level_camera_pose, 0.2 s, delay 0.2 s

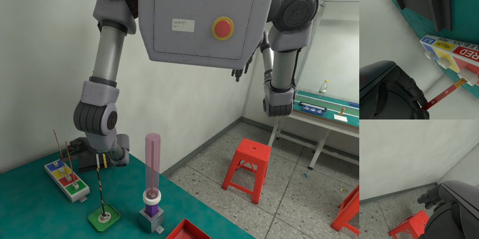R 316 228 1014, 0 100 0, 13 0 99, 96, tips 15 -12 123, 26 105 124, 5 106 125, -16 106 122, -40 102 103. L -423 516 624, -69 3 -72, 71 -19 -68, 4, tips 15 -36 124, 21 -56 125, 5 -55 125, -12 -43 56, -28 -41 50. Base. Camera 643, 3 44 90, 100 -8 0
R579557504500600500513500599096t500500500i500500500m500500500r500500500l500500500 L394629406431503428571481432004t500500500i500500500m500500500r500500500l500500500 B500500500

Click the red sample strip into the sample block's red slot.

L395629406431502428571484432000t502486495i499508498m500505498l500501501
